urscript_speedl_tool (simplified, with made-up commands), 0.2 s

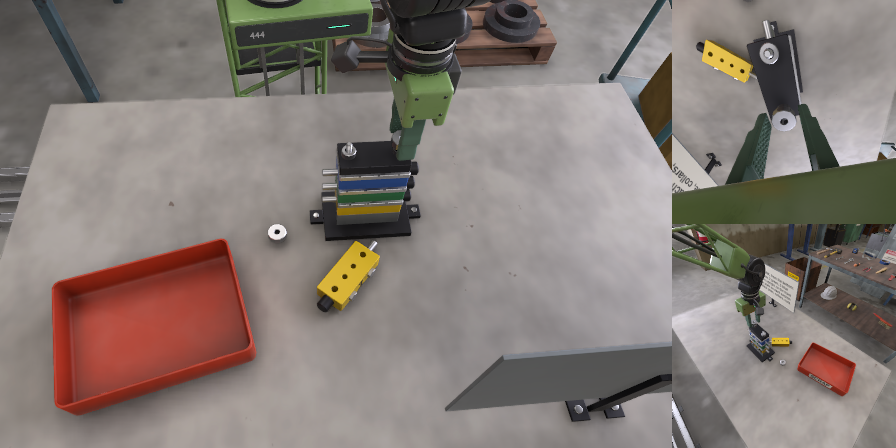R 100 468 420, 0 100 0, -13 0 99, 36. Base. Camera 638, 3 85 53, 100 -3 0

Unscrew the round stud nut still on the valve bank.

speedl(in_tool([0.000, 0.000, 0.000, 0.00, 0.00, 1.54]), a=5)
rq_move(166)
set_base([0.000, 0.000, 0.00])
